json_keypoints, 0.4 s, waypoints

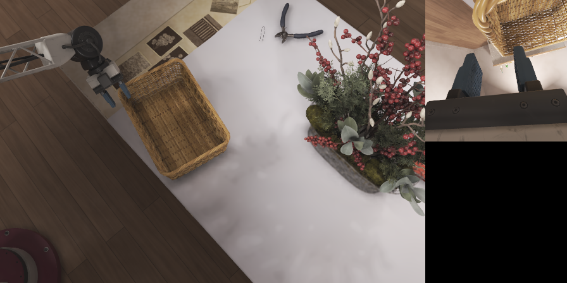R 1037 -134 167, -6 -71 -70, 97 -20 11, 45. Camera 974 -724 1124, 18 28 -94, 75 -66 -5
{"arm": {"points": [1044.8, -49.0, 251.5, 1005.6, -127.6, 163.6, 1068.7, -140.6, 170.9]}}

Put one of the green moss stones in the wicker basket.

{"arm": {"points": [1044.9, -49.2, 206.4, 1005.6, -127.6, 118.3, 1068.7, -140.6, 125.6]}}
